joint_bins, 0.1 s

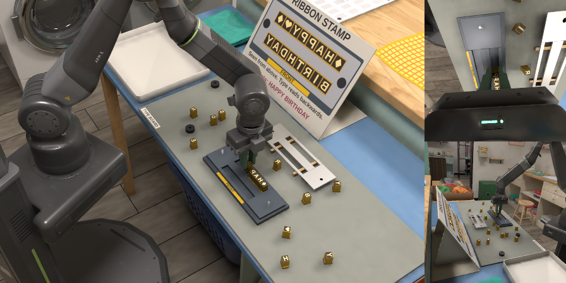R joints 52 45 91 0 44 63, 311 -422 69, 0 0 -100, 91 -41 0, 15. Torso joints 445. Base. Camera -470 -849 1072, 57 39 -72, 56 -83 -1

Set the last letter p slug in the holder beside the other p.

128 129 127 128 127 128 0 128 128 128 128
